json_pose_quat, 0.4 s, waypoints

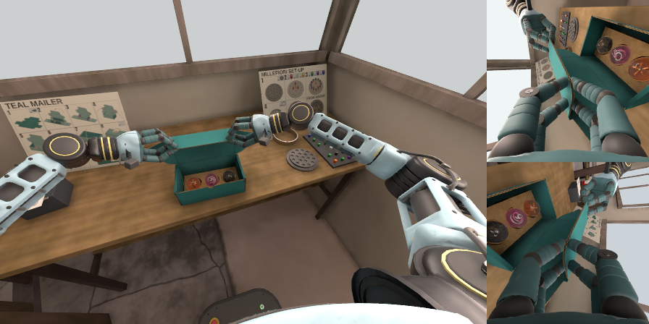R 559 -96 1020, 31 88 -36, 18 32 93, 0, tips 18 -6 131, 19 7 130, -19 6 130, -19 -7 131. L 562 95 1021, 30 -89 -35, -17 32 -93, 0, tips 18 7 130, 19 -6 130, -19 -5 130, -19 8 132. Base. Camera 131 -21 1351, 66 -18 -73, -26 -97 0
{"right": {"position": [0.559, -0.096, 1.020], "rotation": [0.078, 0.164, 0.808, 0.560], "gripper": 0.000, "thumb": [0.018, -0.006, 0.131], "index": [0.019, 0.007, 0.130], "middle": [-0.019, 0.006, 0.130], "ring": [-0.019, -0.007, 0.131]}, "left": {"position": [0.562, 0.095, 1.021], "rotation": [0.075, -0.155, 0.808, -0.563], "gripper": 0.000, "thumb": [0.018, 0.007, 0.130], "index": [0.019, -0.006, 0.130], "middle": [-0.019, -0.005, 0.130], "ring": [-0.019, 0.008, 0.132]}, "base": [0.000, 0.000, 0.000]}

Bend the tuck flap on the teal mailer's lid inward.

{"right": {"position": [0.563, -0.097, 1.035], "rotation": [-0.043, 0.255, 0.789, 0.557], "thumb": [0.018, 0.018, 0.116], "index": [0.019, -0.022, 0.112], "middle": [-0.019, -0.015, 0.118], "ring": [-0.019, 0.023, 0.110]}, "left": {"position": [0.566, 0.096, 1.035], "rotation": [-0.047, -0.244, 0.791, -0.558], "thumb": [0.018, -0.010, 0.120], "index": [0.019, 0.022, 0.113], "middle": [-0.019, 0.019, 0.115], "ring": [-0.019, -0.025, 0.108]}}
